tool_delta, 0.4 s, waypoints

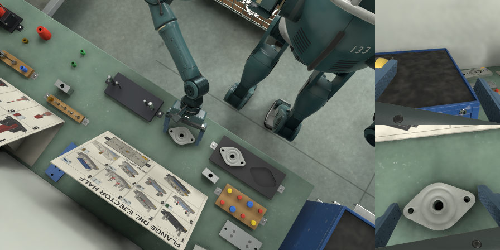R -24 1078 164, -23 78 -58, -92 1 38, 110. L 598 785 -62, -65 7 -75, -72 25 65, 110. Base. Camera 1902, 0 98 18, 100 0 0

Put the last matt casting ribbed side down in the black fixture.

R499500500500500500461 L500500500 B500500500
